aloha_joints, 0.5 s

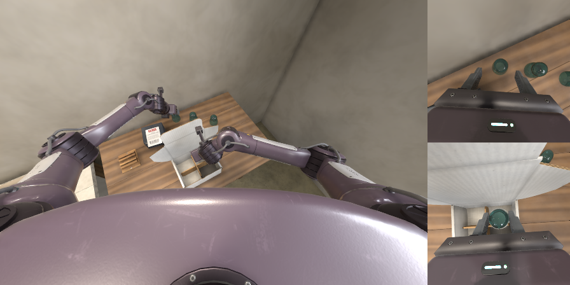R joints 41 22 -77 106 -53 -63 -74, 405 62 151, 43 24 -87, 49 -87 0, 43. L joints 50 35 -63 62 -39 -31 -94, 672 256 102, 50 -1 -87, -1 -100 0, 75. Torso joints 858. Base. Head 0 62. Camera 121 2 769, 47 0 -88, 0 -100 0
[0.864, 0.616, -1.105, 1.078, -0.686, -0.542, -1.634, 0.68, 0.714, 0.387, -1.337, 1.850, -0.925, -1.097, -1.299, 0.39, 0.858, 0.000, 0.000, 0.000, 0.002, 1.082]

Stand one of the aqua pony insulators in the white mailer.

[0.868, 0.597, -1.112, 1.045, -0.672, -0.531, -1.648, 0.68, 0.773, 0.377, -1.516, 1.711, -0.631, -0.998, -1.431, 0.31, 0.858, 0.000, 0.000, 0.000, 0.003, 1.082]
